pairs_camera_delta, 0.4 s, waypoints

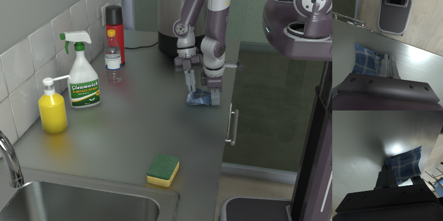R 96 -82 1487, 15 96 23, 97 -10 -23, 4. L 174 -35 1412, 11 76 64, -9 65 -76, 2. Camera 709, 1 -86 -51

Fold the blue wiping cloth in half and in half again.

R: position x=+0 y=+1 z=+0 rotation rx=+0.0 ry=+0.0 rz=+0.0 grip=+2 | L: position x=-4 y=+10 z=-15 rotation rx=+0.0 ry=-0.4 rz=-0.3 grip=-2
